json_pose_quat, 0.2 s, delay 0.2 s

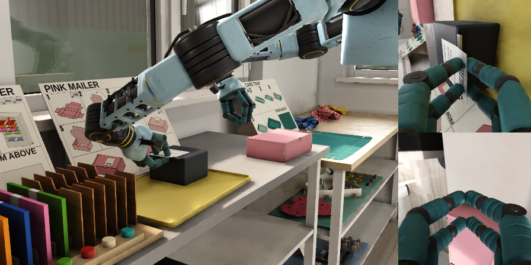R 457 -120 140, -50 1 -86, 86 -1 -50, 0, tips 18 -6 130, 19 7 130, -19 9 130, -19 -4 130. L 530 197 84, 0 -86 -50, 1 50 -86, 0, tips 18 6 132, 19 -9 132, -19 -8 132, -19 7 132. Base. Camera -138 1003 344, 55 -81 -19, -83 -56 0
{"right": {"position": [0.457, -0.120, 0.140], "rotation": [0.186, -0.688, -0.677, 0.183], "gripper": 0.000, "thumb": [0.018, -0.006, 0.130], "index": [0.019, 0.007, 0.130], "middle": [-0.019, 0.009, 0.130], "ring": [-0.019, -0.004, 0.130]}, "left": {"position": [0.530, 0.197, 0.084], "rotation": [0.001, 0.003, 0.867, -0.499], "gripper": 0.000, "thumb": [0.018, 0.006, 0.132], "index": [0.019, -0.009, 0.132], "middle": [-0.019, -0.008, 0.132], "ring": [-0.019, 0.007, 0.132]}, "base": [0.000, 0.000, 0.000]}

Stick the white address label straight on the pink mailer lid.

{"right": {"thumb": [0.018, -0.005, 0.130], "index": [0.019, 0.003, 0.129], "middle": [-0.019, 0.005, 0.129], "ring": [-0.019, -0.001, 0.129]}, "left": {"thumb": [0.018, -0.004, 0.126], "index": [0.019, 0.005, 0.123], "middle": [-0.019, 0.006, 0.123], "ring": [-0.019, -0.005, 0.125]}}
